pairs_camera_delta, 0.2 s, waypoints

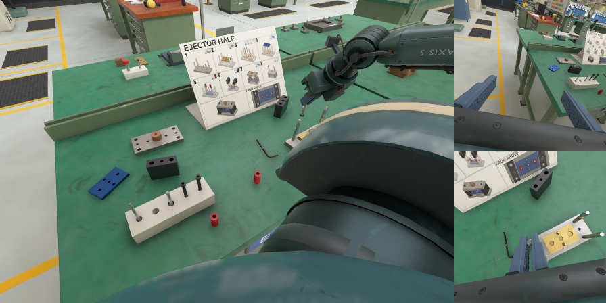R 231 -148 594, -18 25 95, 95 -22 23, 6. L -450 296 32, -19 -43 88, 98 -14 14, 110. Base. Head -46 45. Camera 496, 0 -71 -71

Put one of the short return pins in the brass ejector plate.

R: position x=+41 y=-10 z=+13 rotation rx=+0.3 ry=+6.7 rz=+6.4 grip=-6 | L: position x=+0 y=+0 z=+0 | base forward=+0 left=+0 turn_left=+0.0
